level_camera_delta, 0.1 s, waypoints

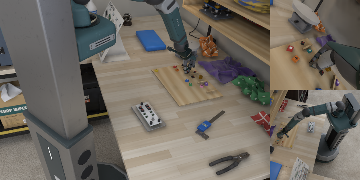R 320 735 1199, -2 100 3, 80 0 60, 2, tips 15 35 125, 15 60 126, 6 44 74. Base. Camera 761, 1 59 81, 100 -2 0

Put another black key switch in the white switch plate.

R500500500500500500498t501504499i501495499m500500499 B500500500
